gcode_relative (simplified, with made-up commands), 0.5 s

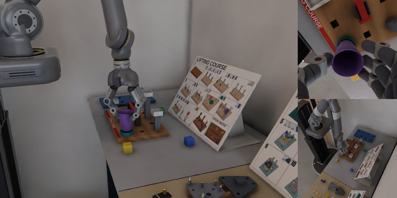R 382 -29 905, 4 -2 -100, 86 -51 4, 49, tips 0 -37 176, 30 33 178, 0 35 178, -30 33 178. Base. Camera 165 -952 1282, 30 90 -32, 95 -32 -1

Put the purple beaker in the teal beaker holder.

G91 G1 X0.0 Y0.8 Z-13.8 A0.0 B0.0 C0.0 S45.8
